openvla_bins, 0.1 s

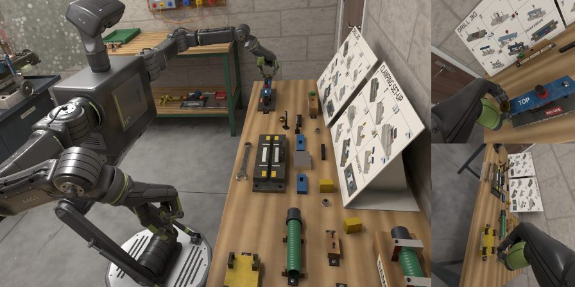R -91 177 671, 37 90 22, 69 -43 59, 0, tips 14 37 123, 19 48 125, 6 44 68, -10 41 60, -22 40 55. L 239 -317 1544, 10 84 54, -99 8 7, 21, tips 16 -29 124, 24 -65 125, 6 -65 125, -10 -41 58, -21 -40 53. Base. Camera 703, -12 -83 -54

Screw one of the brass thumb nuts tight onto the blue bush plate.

128 128 128 128 128 128 0 128 128 128 128 128 128 128 128 128 128 128 128 128 128 128 128 128 128 132 155 146 17 128 128 128 128 128 128 128 128 128 128 127 127 128 128 127 128 128 128
